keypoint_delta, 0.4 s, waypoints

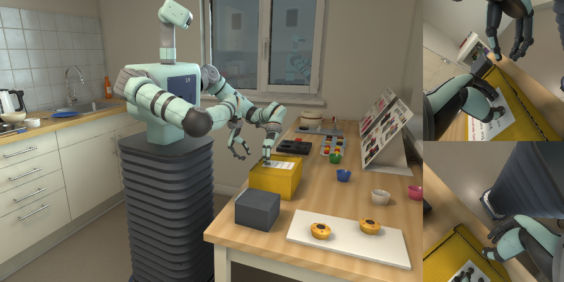R 126 389 1082, 65 70 -30, -63 72 29, 18, tips 13 24 104, 18 55 106, 4 55 105. L 216 417 1089, 3 100 -2, 37 1 93, 21, tips 13 -24 103, 17 -57 105, 3 -58 105. Base. Camera 515, -1 29 96, 100 2 0

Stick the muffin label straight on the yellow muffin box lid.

R499501501505494496500501498t500500500i500501499m500501500 L505504498502500505496500496t500503501i500498500m500499501 B500500499
